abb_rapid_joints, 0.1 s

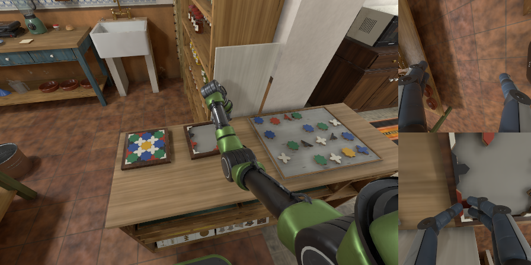R joints -2 47 62 -40 -105 -102, 720 -269 861, 0 2 -100, -3 100 2, 8, tips 0 -12 145, 12 13 147, -12 13 146. L joints 73 -21 119 0 -112 -1, 166 492 650, 13 42 -90, -27 -85 -44, 126, tips 0 75 145, 12 -74 147, -12 -74 146. Torso joints 494. Base. Head -12 47. Camera 111 -16 1499, 66 -14 -73, -21 -98 0
T_ROB_R: MoveAbsJ [-1.6,47.0,62.5,-40.4,-104.9,-102.4], vmax, fine, tool0;
T_ROB_R: g_MoveTo 7.7;
T_ROB_R: Set_thumb [0.0,-12.1,144.6];
T_ROB_R: Set_index [11.5,12.8,146.6];
T_ROB_R: Set_middle [-11.5,12.6,146.2];
T_ROB_L: MoveAbsJ [72.9,-20.5,118.6,0.0,-111.8,-0.6], vmax, fine, tool0;
T_ROB_L: g_MoveTo 126.1;
T_ROB_L: Set_thumb [0.0,75.0,145.1];
T_ROB_L: Set_index [11.5,-74.1,146.8];
T_ROB_L: Set_middle [-11.5,-73.8,146.5];
Set_torso [493.9];
Set_base [0.0,0.0,0.0];
Set_head [-12.0,47.1];

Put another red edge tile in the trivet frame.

T_ROB_R: MoveAbsJ [-1.6,47.0,62.2,-40.4,-104.7,-102.1], vmax, fine, tool0;
T_ROB_R: g_MoveTo 0.0;
T_ROB_R: Set_thumb [0.0,-4.9,141.6];
T_ROB_R: Set_index [11.5,5.9,144.4];
T_ROB_R: Set_middle [-11.5,6.7,144.0];
T_ROB_L: Set_thumb [0.0,75.2,145.0];
T_ROB_L: Set_index [11.5,-73.9,146.1];
T_ROB_L: Set_middle [-11.5,-73.9,146.2];
Set_base [-0.1,-0.1,0.0];
